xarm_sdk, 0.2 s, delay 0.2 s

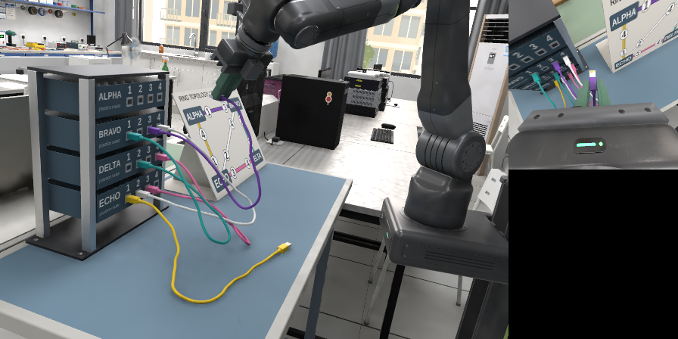R 592 210 303, 47 -33 -82, -56 -83 1, 13. Camera 374 1061 414, 15 -94 -29, -98 -18 11
arm.set_servo_cartesian([592.0, 209.9, 303.4, 179.3, -35.2, -33.7])
arm.set_gripper_position(103)

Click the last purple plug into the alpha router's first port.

arm.set_servo_cartesian([639.4, 293.0, 312.9, 180.0, -34.9, -18.3])
arm.set_gripper_position(3)
